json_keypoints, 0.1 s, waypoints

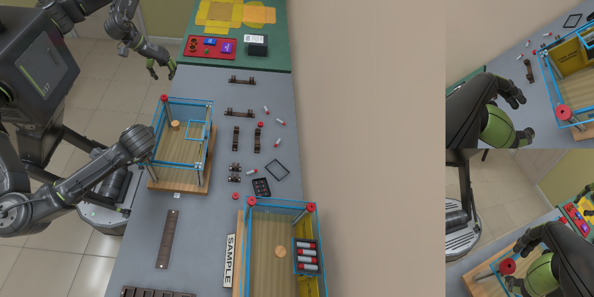R 423 -182 237, 0 1 -100, -47 88 0, 37, tips 15 21 125, 24 73 125, 6 73 126, -10 40 66, -21 39 60. L 417 147 271, 2 -1 -100, -98 -22 -2, 38, tips 15 -20 124, 24 -73 125, 6 -73 125, -10 -40 66, -21 -39 60. Base. Camera 701 -570 892, -3 55 -83, 100 9 3
{"right": {"points": [422.5, -182.4, 357.1, 436.3, -206.9, 236.9, 409.2, -156.4, 237.2], "thumb": [14.6, 20.9, 124.5], "index": [23.7, 72.9, 125.3], "middle": [6.2, 73.4, 125.6], "ring": [-9.8, 39.7, 66.2], "little": [-21.5, 39.3, 59.6]}, "left": {"points": [414.9, 148.0, 390.6, 389.3, 140.9, 270.1, 445.5, 153.5, 271.2], "thumb": [15.2, -20.4, 124.0], "index": [23.5, -73.1, 125.2], "middle": [6.1, -72.8, 125.0], "ring": [-9.7, -40.1, 65.9], "little": [-21.3, -39.0, 60.1]}, "base": [0.0, 0.0, 0.000]}

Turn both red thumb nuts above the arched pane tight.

{"right": {"points": [422.4, -180.8, 357.6, 438.7, -204.9, 237.7, 406.9, -157.1, 237.5], "thumb": [14.6, 21.6, 124.5], "index": [23.7, 73.0, 125.2], "middle": [6.2, 73.5, 125.5], "ring": [-9.8, 39.7, 66.3], "little": [-21.3, 39.3, 59.7]}, "left": {"points": [416.8, 134.2, 387.6, 391.2, 125.6, 267.2, 446.2, 143.4, 268.1], "thumb": [15.4, -20.2, 124.0], "index": [23.6, -73.5, 125.2], "middle": [5.5, -73.2, 125.1], "ring": [-9.9, -40.5, 65.8], "little": [-21.1, -39.0, 60.3]}, "base": [0.9, -0.3, 0.000]}
